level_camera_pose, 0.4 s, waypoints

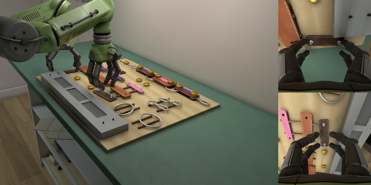R -115 382 863, 0 100 1, -72 0 -69, 26, tips 18 -21 147, 18 21 146, -18 21 146, -18 -21 147. L -318 410 1096, -5 100 7, -87 -1 -49, 92, tips 18 54 147, 18 -54 147, -18 -54 147, -18 53 147. Base. Camera 442, 1 43 90, 100 -2 0
R471595466500600501428500431026t500500500i500500500m500500500r500500500 L420603524495600507413499451092t500500500i500500500m500500500r500500500 B500500500

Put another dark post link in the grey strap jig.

R471595466500600501428500431027i500501500m500501500 L420601524495600507413499451092t500501500
